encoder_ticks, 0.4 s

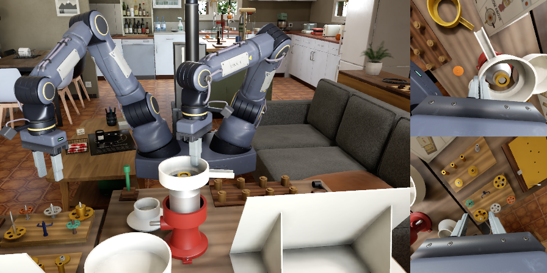R joints 11 19 -14 87 -15 66 12, 443 -421 202, 0 0 -100, -50 -86 0, 46. L joints -21 45 26 76 -34 80 109, 469 -40 233, 0 1 -100, 83 -56 0, 2. Torso joints 468. Base. Camera 1280 -121 614, -93 12 -36, 13 99 0
2174,2266,1894,3043,1878,2803,2181,46,1814,2556,2348,2913,1660,2957,3290,2,468,0,0,2048

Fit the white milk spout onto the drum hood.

2174,2266,1894,3043,1878,2803,2181,46,1827,2589,2322,2975,1641,2862,3309,0,468,0,0,2048
